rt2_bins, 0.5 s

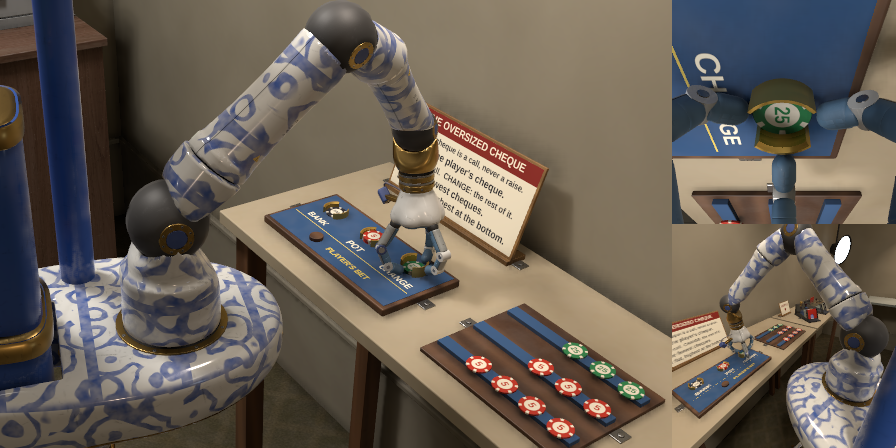R 504 131 15, 6 -19 -98, 98 -20 10, 46, tips 0 -35 136, 28 17 133, -23 13 132. Base. Camera -102 -1145 912, 29 82 -50, 95 -30 5

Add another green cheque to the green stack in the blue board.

0 128 128 134 128 128 128 161 128 128 127 129 128 129 127 128 128 128 128 128
